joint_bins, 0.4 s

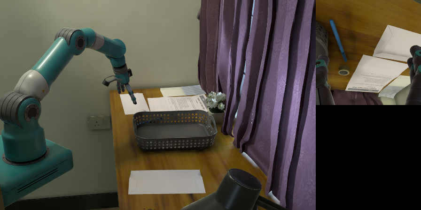R joints -6 50 66 -20 56 -74, 616 46 116, 27 -3 -96, 37 93 7, 106, tips 0 -64 122, 10 63 123, -10 63 123. Torso joints 508. Camera -574 -1006 755, 74 55 -40, 60 -80 0

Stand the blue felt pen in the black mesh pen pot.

138 193 22 118 174 97 255 128 128 128 128 128 128 128 128 128 128
